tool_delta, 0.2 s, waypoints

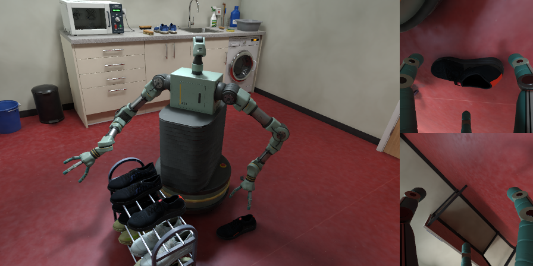R -686 935 1157, -75 49 -46, 63 28 -73, 142, tips 0 -79 147, 69 40 147, -69 40 146. L 344 1166 1227, -22 95 -24, 66 32 68, 142, tips 0 82 147, 71 -41 146, -71 -41 146. Base. Camera 1336, 3 48 87, 100 -6 0

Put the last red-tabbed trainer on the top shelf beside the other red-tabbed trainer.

R500500500t500499500i500500500m500500500 L501508500500500500499t500500500i500500500m500500500 B500500500
